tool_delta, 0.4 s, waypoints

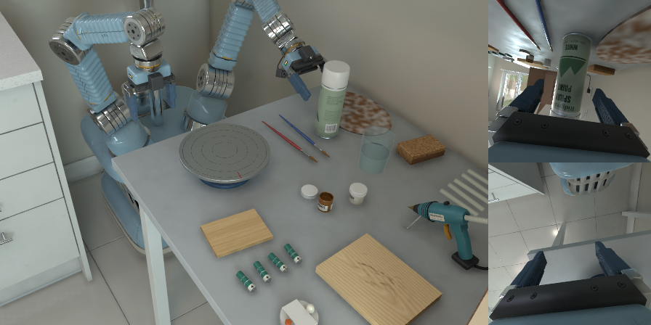R -210 720 1069, 0 100 0, 83 0 55, 94. L 227 694 1140, 50 41 -77, 84 0 54, 94. Camera 1559, 2 64 77, 100 -3 0

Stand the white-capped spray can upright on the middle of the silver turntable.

R500500500 L490501543501500500500
